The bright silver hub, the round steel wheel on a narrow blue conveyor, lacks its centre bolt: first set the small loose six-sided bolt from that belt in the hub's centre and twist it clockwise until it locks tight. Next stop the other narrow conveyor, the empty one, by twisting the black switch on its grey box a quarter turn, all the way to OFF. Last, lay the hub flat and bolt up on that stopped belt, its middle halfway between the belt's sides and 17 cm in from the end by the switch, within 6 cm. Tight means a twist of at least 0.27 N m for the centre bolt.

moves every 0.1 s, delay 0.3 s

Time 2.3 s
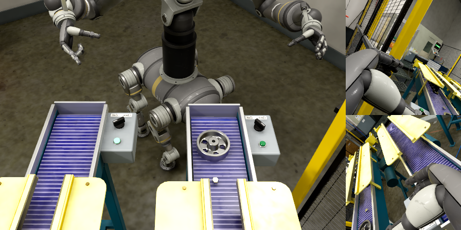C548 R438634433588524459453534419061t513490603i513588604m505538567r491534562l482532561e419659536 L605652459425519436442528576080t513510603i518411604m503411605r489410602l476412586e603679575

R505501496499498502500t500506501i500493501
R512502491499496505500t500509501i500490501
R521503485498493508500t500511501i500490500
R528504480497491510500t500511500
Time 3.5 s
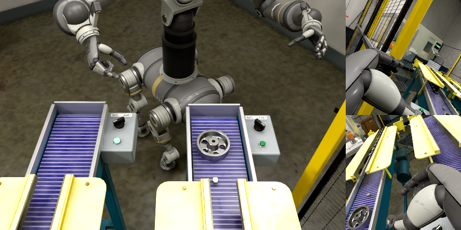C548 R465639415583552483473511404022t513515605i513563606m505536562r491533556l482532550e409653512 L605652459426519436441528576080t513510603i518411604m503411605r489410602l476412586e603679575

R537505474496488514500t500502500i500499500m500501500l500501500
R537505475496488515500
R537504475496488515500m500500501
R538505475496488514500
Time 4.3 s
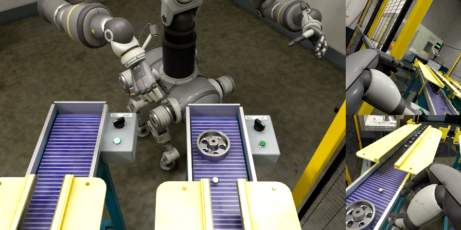C548 R497644393556583501509495400018t513518605i513560606m505537563r492534555l482533550e408622468 L605652459426519436441528576080t513510603i518411604m503411605r489410602l476412586e602679575

R538505475496488514500r500500501e550459464
R537508475496488514500
R533511476496489513500
R527517477496489513500
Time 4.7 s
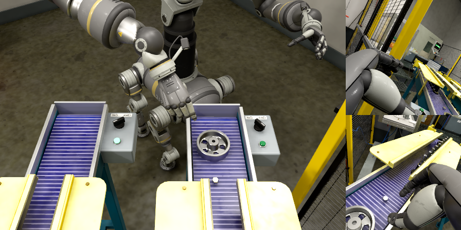C548 R515647380534594505531494405018t513518605i513560606m505536563r492534555l482532550e430591445 L605652459426519436441528576080t513510603i518411604m503411605r489410602l476412586e602679575

R519526476496489513500
R511533477497490512500
R505535480497491510500
R501529485497493508500
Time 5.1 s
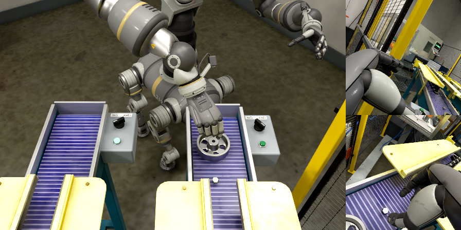C548 R526653371516599503546496411018t513518605i513560606m505536563r492534556l482532550e447585437 L605652459426519436441528576080t513510603i518411604m503411605r489410602l476412586e602679575

R500520490498496505500
R500511495499498502500
R500505498
hold
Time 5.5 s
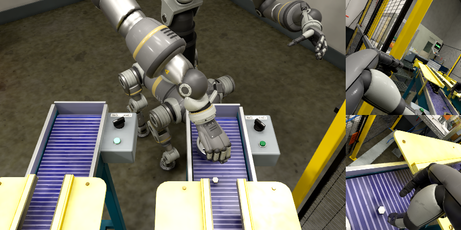C548 R528667363501600501557500418018t513518605i513560606m505536563r492534556l482532550e460590431 L605652459426519436441528576080t513510603i518411604m503411605r489410602l476412586e603679575

hold
R500505499500500501500
R500511498
R501519497
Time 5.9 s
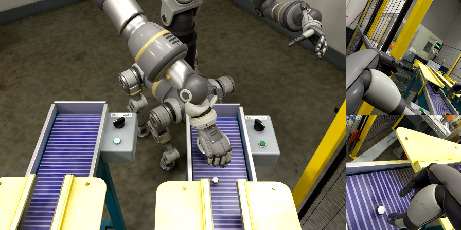C548 R528669362500600500558500418018t513518605i513560606m505536563r492534556l482532550e462592430 L605652459425519436442528576080t513510603i518411604m503411605r489410602l476412586e603679575

R501524495
R501529495500501500500
R502529495
R502524495
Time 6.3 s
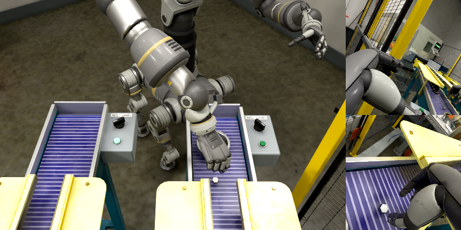C548 R528676361499600500558501418018t513518605i513560606m505536563r492534556l482532550e465596429 L605652459425519436442528576080t513510603i518411604m503411605r489410602l476412586e602679575

R501519496
R500512497
R500507499
R500503499
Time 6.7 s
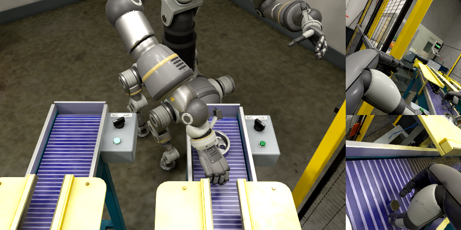C548 R529687359499600500557501418018t513518605i513560606m505536563r492534556l482532550e470603428 L605652459425519436442528576080t513510603i518411604m503411605r489410602l476412586e602679575

hold
hold
hold
Rt500505500i500496500
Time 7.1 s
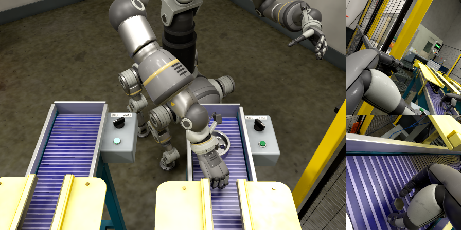C548 R529689359499600500557500418018t513518605i513560606m505536563r492534556l482532550e471605428 L605652459425519436442528576080t513510603i518411604m503411605r489410602l476412586e603679575

Rt500506500i500494500
Rt500506500
Rt500505500i500494500
Rt500505500i500494500
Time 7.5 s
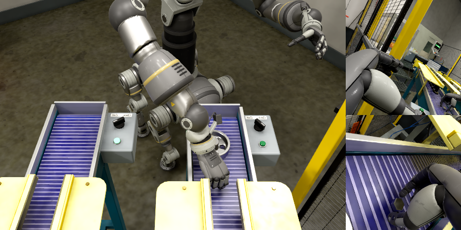C548 R529689359499600500557500418015t513520605i513558606m505536563r492534556l482532550e471605428 L605652459425519436442528576080t513510603i518411604m503411605r489410602l476412586e602679575

Rt499505500i500494500
Rt500502499i500497499
Rt501509497i502491497m500500499r500500499l500501499
Rt502516494i503485494m500500497r500500497l501500498
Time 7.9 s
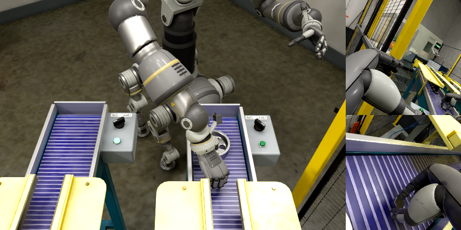C548 R529689359499600500557500418007t513525605i513552606m505536563r492534556l482532550e471605428 L605652459425519436442528576080t513510603i518411604m503411605r489410602l476412586e602679575

Rt502519493i503482493
R500498501m500500497l501500498
R500496502i503482493m500500497r500500498l501500498
R500492505r500500498
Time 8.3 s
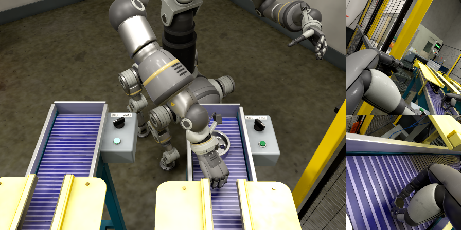C548 R529689358499600500557500418005t513527604i514551606m505537561r492534554l482533549e471605428 L605652459425519436442528576080t513510603i518411604m503411605r489410602l476412586e602679575

R500486509m500500497r500500498l500500498
R501477514499500500500
R501471520499498500500t504517494i499481492m500500497r500500498l500500498
R501466525498496500500
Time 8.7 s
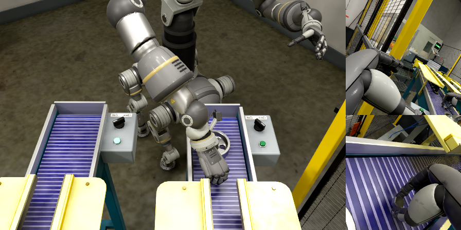C548 R529686360499600500557500418004t512527604i517551606m505537558r492534552l483533547e470603428 L605652459425519436442528576080t513510603i518411604m503411605r489410602l476412586e602679575

R501462529497495500500t506517494m500500498r500500498l500501498
R498462532496494500500
R494466534495492500500
R486475535495490500500i503482493m500501499r500501499l500501499
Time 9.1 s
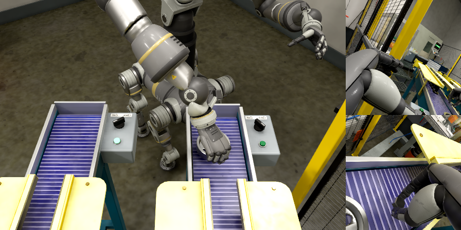C548 R529671371500600496561497421004t513527604i513551606m505537554r492534550l482533544e460588432 L605652459425519436442528576080t513510603i518411604m503411605r489410602l476412586e602679575

R478483536494489500500e450505521
R470491537494489500500
R465497538493488500500t500518494r500501499
R465499536493488500500
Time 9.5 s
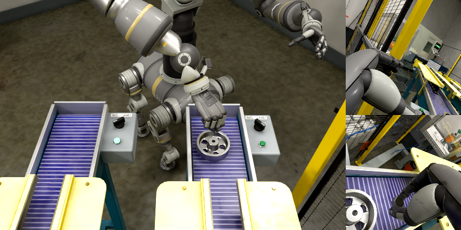C548 R525660384501599489570491429005t515527604i513551605m505537553r492534548l482534543e448583437 L605652459425519436442528576080t513510603i518411604m503411605r489410602l476412586e602679575

R469501532494489500500
R477502525496491500500e464566537
R485502517497494500500e479554528
R492501510498497500500e492531516
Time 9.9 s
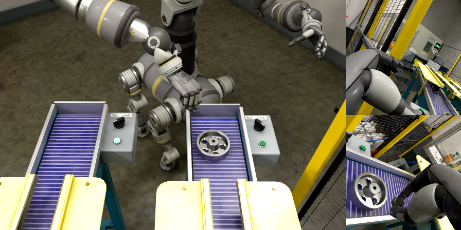C548 R510658399504597478581484443005t514527604i513551606m506538553r492535547l482535543e422596451 L605652459425519436442528576080t513510603i518411604m503411605r489410602l476412586e603679575

hold
hold
hold
R499499500
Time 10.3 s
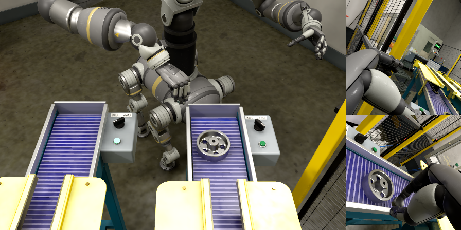C548 R504658406506596474585481451005t514527604i513551606m506538553r492535547l482535543e411619463 L605652459425519436442528576080t513510603i518411604m503411605r489410602l476412586e602679575

hold
hold
hold
R499501499t500518494r499501499l500501500
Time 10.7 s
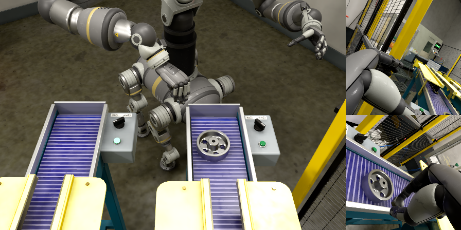C548 R504658406506596474585481451005t514527604i513551606m506538553r492535547l482535543e411619463 L605652459425519436442528576080t513510603i518411604m503411605r489410602l476412586e603679575

R498502497501500500500
R496503495501501500500e502506500
R495505493501501500500e500510502
R494506491502501500500e503512500
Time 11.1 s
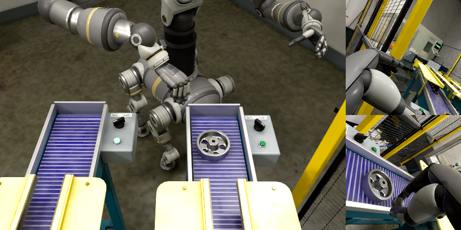C548 R504658405506597475585482450005t514527605i513551606m506538553r491536547l482535543e411619463 L605652459425519436442528576080t513510603i518411604m503411605r489410602l476412586e603679575

R494508490502502501500e504513499
R495509490502502501500e504514499
R496511489503500501500e506514497
R498512488503499501500e507514496
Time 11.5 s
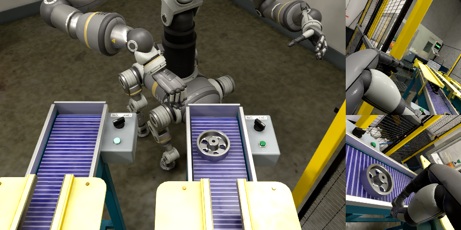C548 R501661402505597477584483449005t513527605i513551606m506538553r491536547l481536543e412623464 L605652459425519436442528576080t513510603i518411604m503411605r489410602l476412586e603679575

R502512489503499500500e509513494
R505512490504498500500e511512491
R508511491503496501500e512511490
R512511492503495501500e514510488
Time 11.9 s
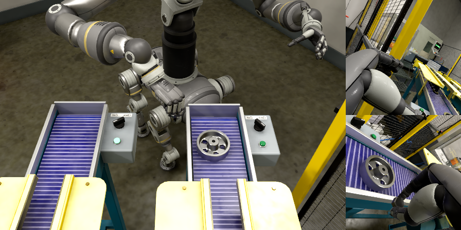C548 R500666397504598481584486448005t513527605i513551606m506538553r491536547l481536543e414629462 L605652459426519436442528576080t513510603i518411604m503411605r489410602l476412586e603679575

R515508493503494501500e516508486
R517506494503493501500e518507485
R519505494503492501500e519506485
R520503495503491501500e520505483
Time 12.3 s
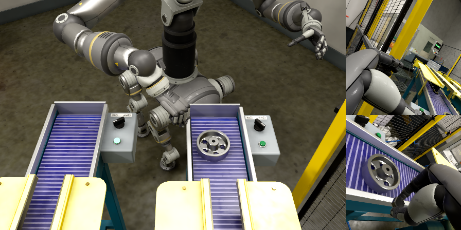C548 R505671393504599487588491454005t513527605i513551606m506538553r491536547l481536543e421635456 L605652459426519436442528576080t513510603i518411604m503411605r489410602l476412586e603679575

R521500495503491501500e521502483
R522498495503491501500e521500483
R521495495503491501500e521497483
R519496496503491501500e520496484
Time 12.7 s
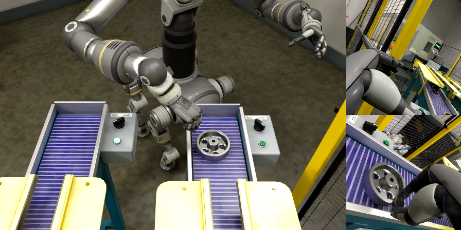C548 R513672392503600492593494464005t513527605i513551606m506538553r491536547l481536543e428636451 L605652459425519436442527576080t513510603i518411604m503411605r489410602l476412586e603679575

R518494495502492501500e519494486
R516493497502492501500e518494487
R514492497502493501500e516493488
R512493497501494501500e514493490
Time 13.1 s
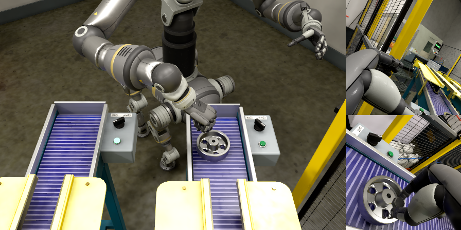C548 R522671390502600497597497477005t513527605i513551606m506538553r491536547l481536543e437636444 L605652459426519436441528576080t513510603i518411604m503411605r489410602l476412586e603679575

R510493497501495501500e511494492
R507495499501497501500e509495494
R505497499501498501500e506497496
R502498499500499500500e503498498
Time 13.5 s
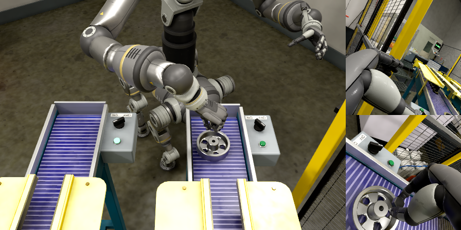C548 R528667388501600499599499486005t513527605i513551606m506538553r491536547l481536543e444633439 L605652459426519436441528576080t513510603i518411604m503411605r489410602l476412586e603679575

hold
hold
hold
R500500500500488500500
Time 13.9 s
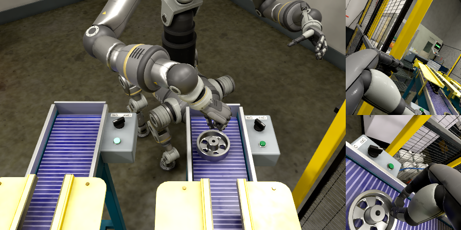C548 R530666388500600500599500489005t513527605i513551606m506538553r491536547l481536543e447631437 L605652459425519436442528576080t513510603i518411604m503411605r489410602l476412586e603679575

R500500500500475500500
R501501499500462500500
R500502499500451500500
R501502500500446500500
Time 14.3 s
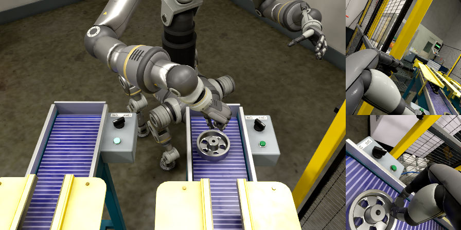C548 R529666388500600500600500502005t513527605i513551606m506538553r491536547l481536543e448631437 L605652459425519436442528576080t513510603i518411604m503411605r489410602l476412586e603679575

R501502501500445500500
R500501500500445501500
R500501500499447501500e555478494
R501501501499456500500e541474496
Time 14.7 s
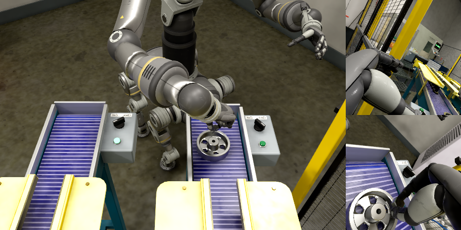C548 R529667388501600500574499568005t513527605i513551606m506538553r491536547l481536543e465631432 L605652459426519436441528576080t513510603i518411604m503411605r489410602l476412586e603679575

R500501500500465501500e530473498
R499501499500470501500e526476500
R500501499499472500500e522480501
R499500499499472500500e517484502
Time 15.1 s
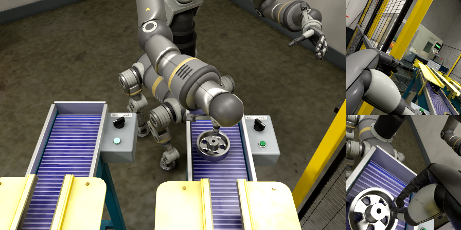C548 R530668388501600500511500599005t513527605i513551606m506538553r491536547l481536543e487622429 L605652459426519436441528576080t513510603i518411604m503411605r489410602l476412586e602679575

R498500500500477500500
R500501500500488501500
hold
R499500500500499500500
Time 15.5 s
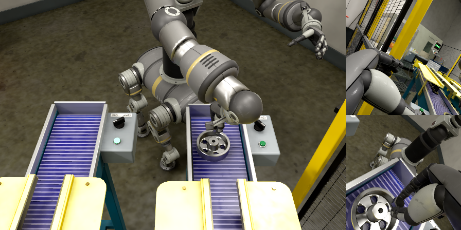C548 R529668388500600500469500595005t513527605i513551606m506538553r491536547l481536543e497613429 L605652459425519436442528576080t513510603i518411604m503411605r489410602l476412586e603679575

hold
hold
hold
R500505501
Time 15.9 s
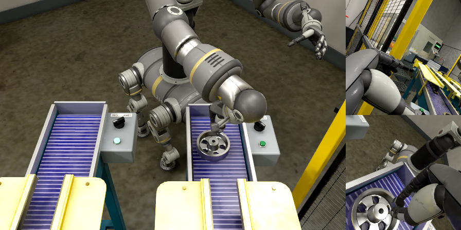C548 R529668388500600500462500593005t513527605i513551606m506538553r491536547l481536543e498613429 L605652459425519436442528576080t513510603i518411604m503411605r489410602l476412586e603679575

R500511501
R501519501
R501522502
R501520502
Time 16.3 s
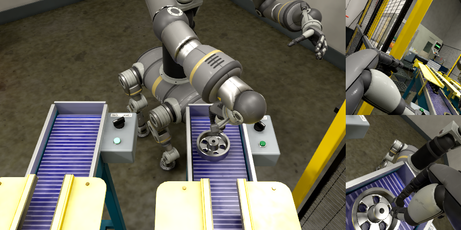C548 R529670388500600500462500593005t513527605i513551606m506538553r491536547l481536543e498614430 L605652459425519436442528576080t513510603i518411604m503411605r489410602l476412586e603679575

R500515501
R500510500
R500506500
R500503500
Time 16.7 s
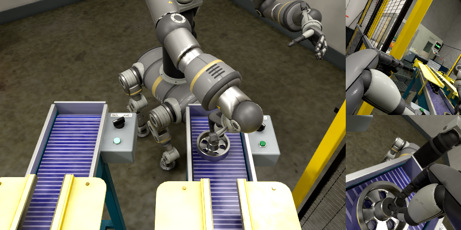C548 R530679389500600500462500593005t513527605i513551606m506538553r491536547l481536543e500619431 L605652459425519436442528576080t513510603i518411604m503411605r489410602l476412586e603679575

hold
hold
R500501500500511500500
R500501500500524500500
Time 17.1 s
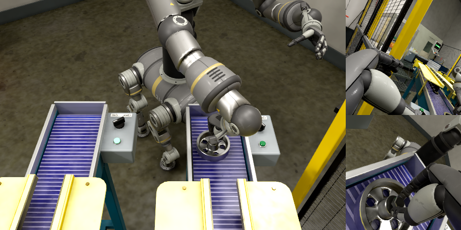C548 R529681389500600500462500593005t513527605i513551606m506538553r491536547l481536543e501620431 L605652459425519436442528576080t513510603i518411604m503411605r489410602l476412586e603679575

R500501500500537500500e477498495
R500501500500547500500
R500501500500551500500
R500501499500552499500t506518494e438497497
